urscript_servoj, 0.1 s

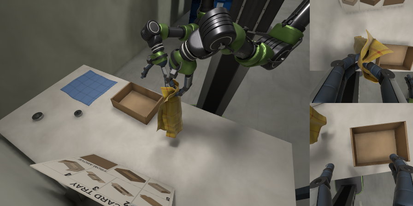R joints 27 -14 119 46 -104 67, 410 -281 201, 34 0 -94, 0 -100 0, 126, tips 0 -75 145, 12 74 146, -12 74 146. L joints -30 22 98 31 -93 127, 534 -94 322, 11 0 -99, 1 -100 0, 0, tips 0 7 146, 12 -5 147, -12 -4 148. Torso joints 792. Base. Camera 892 56 693, -54 -38 -76, -56 83 -2
servoj([0.4750, -0.2522, 2.0826, 0.7951, -1.8198, 1.1766]) # right
rq_move(0) # right
set_thumb([0.000, -0.075, 0.145]) # right
set_index([0.012, 0.074, 0.146]) # right
set_middle([-0.012, 0.074, 0.146]) # right
servoj([-0.5166, 0.3911, 1.7188, 0.5409, -1.6236, 2.2234]) # left
rq_move(255) # left
set_thumb([0.000, 0.007, 0.146]) # left
set_index([0.012, -0.005, 0.147]) # left
set_middle([-0.012, -0.004, 0.148]) # left
set_torso([0.792])
set_base([0.000, 0.000, 0.0000])

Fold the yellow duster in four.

servoj([0.4736, -0.2519, 2.0821, 0.7948, -1.8190, 1.1774]) # right
set_thumb([0.000, -0.074, 0.145]) # right
set_index([0.012, 0.073, 0.147]) # right
servoj([-0.5653, 0.3408, 1.7095, 0.5104, -1.5384, 2.2187]) # left
set_thumb([0.000, -0.011, 0.137]) # left
set_index([0.012, 0.009, 0.140]) # left
set_middle([-0.012, 0.012, 0.140]) # left
set_base([0.000, 0.000, 0.0002])
